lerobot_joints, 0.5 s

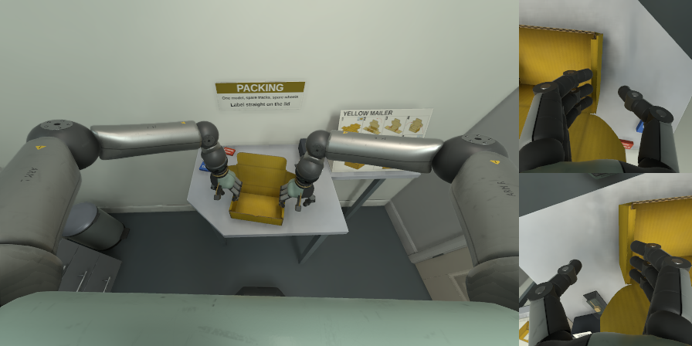R joints 78 32 -100 99 -71 -14 74, 492 -131 899, 3 5 -100, 15 99 5, 70, tips 0 -44 145, 23 43 147, 0 43 147, -23 43 146. L joints 81 30 -105 91 -67 -7 52, 528 137 897, 2 -6 -100, 14 99 -6, 36, tips 0 28 145, 23 -26 147, 0 -26 147, -23 -26 147. Torso joints 845. Base. Head 1 53. Camera 130 0 1563, 60 1 -80, 2 -100 0
{"right_j1.pos": 77.7, "right_j2.pos": 32.2, "right_j3.pos": -100.4, "right_j4.pos": 99.3, "right_j5.pos": -71.5, "right_j6.pos": -13.8, "right_j7.pos": 74.0, "right_grip.pos": 55, "right_thumb_x.pos": 0.0, "right_thumb_y.pos": -44.2, "right_thumb_z.pos": 144.9, "right_index_x.pos": 23.0, "right_index_y.pos": 42.6, "right_index_z.pos": 146.6, "right_middle_x.pos": 0.0, "right_middle_y.pos": 43.1, "right_middle_z.pos": 146.6, "right_ring_x.pos": -23.0, "right_ring_y.pos": 43.3, "right_ring_z.pos": 146.3, "left_j1.pos": 81.1, "left_j2.pos": 30.3, "left_j3.pos": -104.5, "left_j4.pos": 91.2, "left_j5.pos": -67.3, "left_j6.pos": -7.2, "left_j7.pos": 52.3, "left_grip.pos": 28, "left_thumb_x.pos": 0.0, "left_thumb_y.pos": 27.7, "left_thumb_z.pos": 144.9, "left_index_x.pos": 23.0, "left_index_y.pos": -26.4, "left_index_z.pos": 146.6, "left_middle_x.pos": 0.0, "left_middle_y.pos": -25.8, "left_middle_z.pos": 146.8, "left_ring_x.pos": -23.0, "left_ring_y.pos": -26.2, "left_ring_z.pos": 146.7, "t1.pos": 844.5, "forward.pos": 0.0, "left.pos": 0.0, "turn_left.pos": 0.0, "pan.pos": 1.2, "tilt.pos": 52.7}

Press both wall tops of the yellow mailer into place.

{"right_j1.pos": 75.7, "right_j2.pos": 32.1, "right_j3.pos": -101.2, "right_j4.pos": 96.8, "right_j5.pos": -69.4, "right_j6.pos": -14.7, "right_j7.pos": 71.3, "right_grip.pos": 55, "right_thumb_x.pos": 0.0, "right_thumb_y.pos": -44.0, "right_thumb_z.pos": 145.0, "right_index_x.pos": 23.0, "right_index_y.pos": 42.6, "right_index_z.pos": 147.1, "right_middle_x.pos": 0.0, "right_middle_y.pos": 43.0, "right_middle_z.pos": 146.5, "right_ring_x.pos": -23.0, "right_ring_y.pos": 43.7, "right_ring_z.pos": 146.1, "left_j1.pos": 79.1, "left_j2.pos": 29.4, "left_j3.pos": -105.3, "left_j4.pos": 88.4, "left_j5.pos": -65.4, "left_j6.pos": -7.8, "left_j7.pos": 50.3, "left_grip.pos": 29, "left_thumb_x.pos": 0.0, "left_thumb_y.pos": 27.6, "left_thumb_z.pos": 145.0, "left_index_x.pos": 23.0, "left_index_y.pos": -26.5, "left_index_z.pos": 146.6, "left_middle_x.pos": 0.0, "left_middle_y.pos": -25.7, "left_middle_z.pos": 146.9, "left_ring_x.pos": -23.0, "left_ring_y.pos": -26.6, "left_ring_z.pos": 146.4, "t1.pos": 844.2, "forward.pos": 0.0, "left.pos": 0.0, "turn_left.pos": 0.0, "pan.pos": 1.2, "tilt.pos": 52.7}
